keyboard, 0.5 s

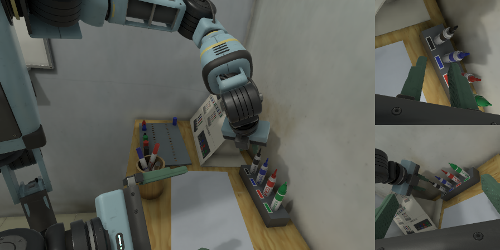R 29 258 196, 85 10 52, 34 65 -68, 110. L 215 325 476, 41 82 41, 86 -19 -48, 29. Base. Camera 503, 5 49 87, 99 -11 0

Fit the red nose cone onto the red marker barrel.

L> a89 f16 w106 k3 q16 l8
